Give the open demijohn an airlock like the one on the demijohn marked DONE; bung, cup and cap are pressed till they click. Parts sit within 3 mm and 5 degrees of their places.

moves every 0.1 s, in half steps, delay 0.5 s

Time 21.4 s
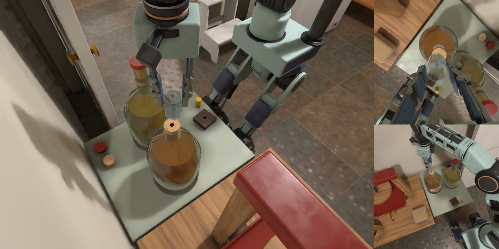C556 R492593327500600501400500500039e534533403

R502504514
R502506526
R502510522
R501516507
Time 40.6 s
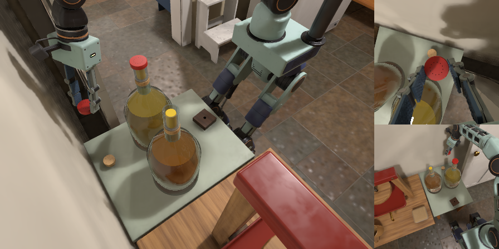C556 R435619350486596478409496541046e513540423

R583454462503500504500
R585454463503500504500
R585458463503500506500
R586460461503500506500
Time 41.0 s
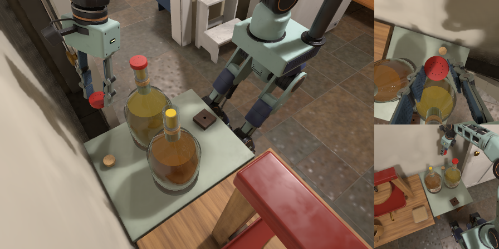C556 R450605343482596479409492541046e524529422

R588468460503500504500
R586478461502500501500
R563502470
R541520481500500500500
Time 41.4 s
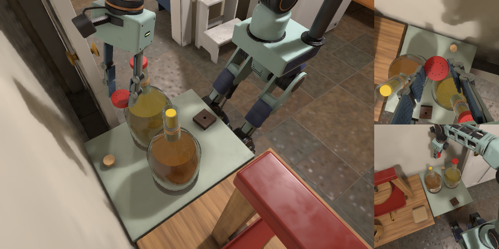C556 R469595335479596481409488540046e536522421

R518520491
hold
hold
hold
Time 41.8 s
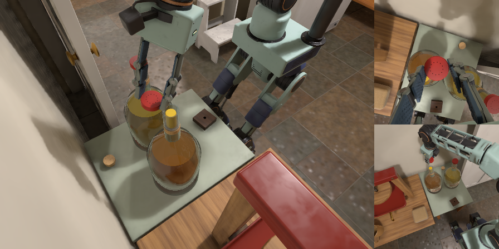C556 R487589327475595483410484540046e544519418

R508512520
R515524535
R513522527
R504518509
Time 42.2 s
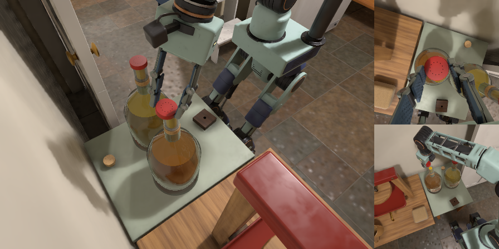C556 R491592325475595483410484540046e544519418

R500516500
R500512500
R499508502
R497506501497498496500
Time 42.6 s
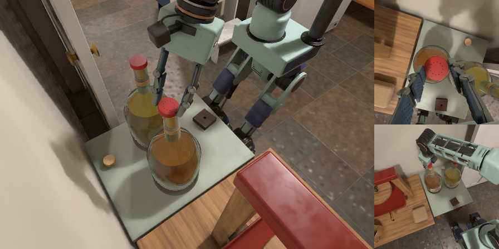C556 R493596330475595482410484540046e547516422

R496504500497498489500
R495502502492500485500
R497502501491500482500
R499500502492500485500
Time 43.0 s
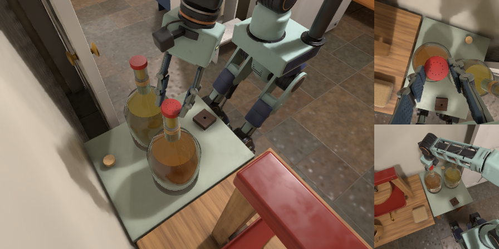C556 R493598330476595483410484540046e547517422

R497500501496500491500
hold
hold
hold
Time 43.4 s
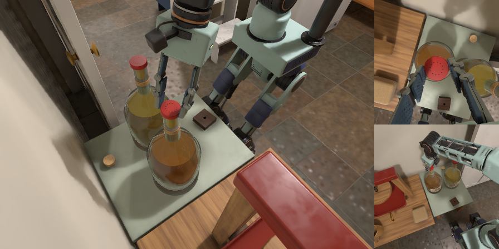C556 R492599331485596478409495540046e543517423

hold
R500510500
R500518500
R500518500
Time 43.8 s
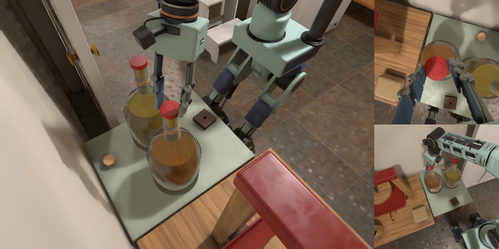C556 R492599331489597476409500540046e542518424

R499518502
R499522502
R499524502
hold
R499524502504500497500
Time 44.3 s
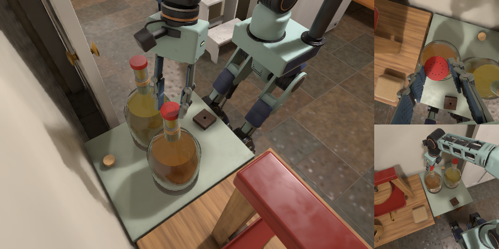C556 R492601331489596476408500540046e542518424

hold
hold
R500516500
R500508500504500497519
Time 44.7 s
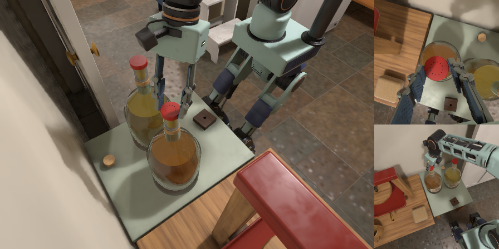C556 R492601331488596475408500540046e542518424

hold
R498504499
hold
R500494500
R500476500
R502454501
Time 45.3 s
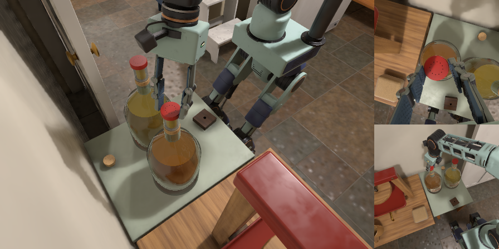C556 R492602331490597476408500540057e541518424

R510438512
R517432523
R530440538
R539454547
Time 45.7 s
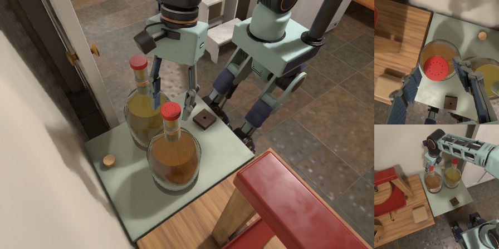C556 R492600331490597476408500540065e542518424

R536472544
R524482531
R512492515
hold
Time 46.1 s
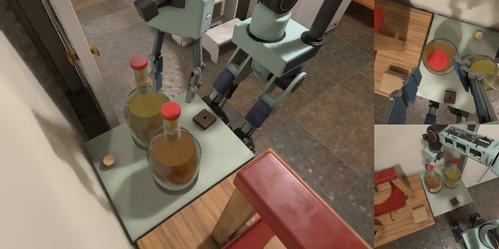C556 R496586336489597476408500540065e548514428

hold
hold
hold
hold
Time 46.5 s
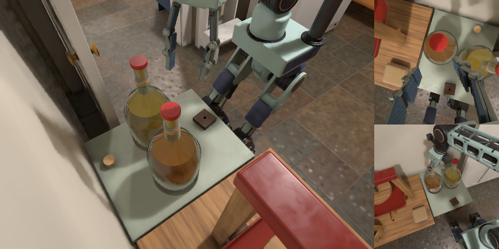C556 R501581343489596476408500540065e556510434

hold
hold
hold
hold
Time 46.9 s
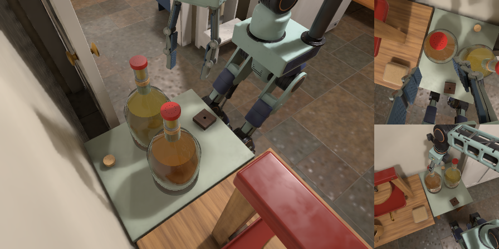C556 R501581343490597476408500540065e555510434

hold
hold
hold
hold
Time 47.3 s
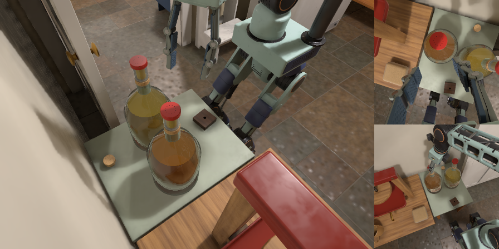C556 R501581343490597476408500540065e555510434

hold
hold
hold
hold
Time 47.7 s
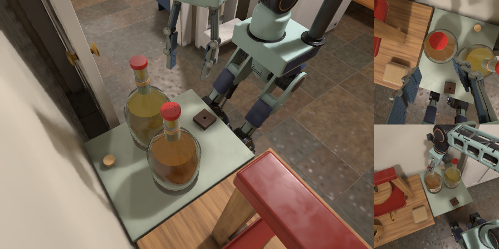C556 R501581343490597476408500540065e555510434

done
